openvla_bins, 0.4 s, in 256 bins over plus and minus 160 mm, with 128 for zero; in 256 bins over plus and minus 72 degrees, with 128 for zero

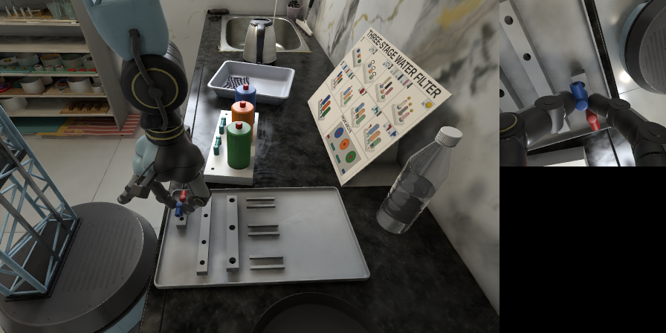R -146 74 554, -7 71 70, -95 -27 18, 10, tips 0 -19 175, 30 108 170, 0 14 178, -30 114 165. Base. Camera 516, 3 -72 -69

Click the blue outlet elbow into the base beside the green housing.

142 76 142 128 138 125 0 128 128 128 128 128 129 128 128 128 128 121 133 128 128 128
